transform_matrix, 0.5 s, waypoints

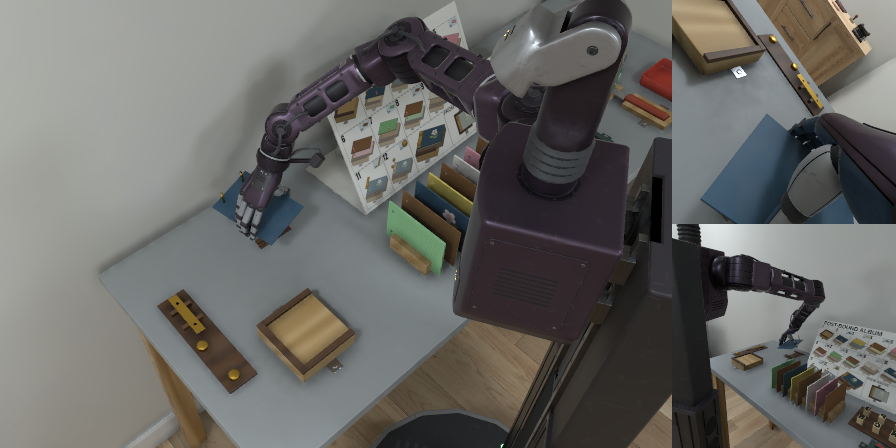R 513 -223 879, 1 -16 -99, 30 94 -15, 81, tips 13 -19 99, 18 96 101, 3 95 103, -11 95 99, -24 87 86. Base. Camera 112 570 1895, 20 -61 -77, -95 -31 0
matrix: -0.952 0.305 0.010 0.513 0.299 0.940 -0.163 -0.223 -0.059 -0.152 -0.987 0.879; gripper: 0.081; thumb: 0.013 -0.019 0.099; index: 0.018 0.096 0.101; middle: 0.003 0.095 0.103; ring: -0.011 0.095 0.099; little: -0.024 0.087 0.086
base: 0.000 0.000 0.000

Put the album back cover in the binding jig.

matrix: -0.993 0.029 0.113 0.455 -0.002 0.965 -0.261 -0.204 -0.116 -0.259 -0.959 0.931; thumb: 0.011 -0.015 0.100; index: 0.018 0.090 0.103; middle: 0.003 0.091 0.103; ring: -0.011 0.093 0.100
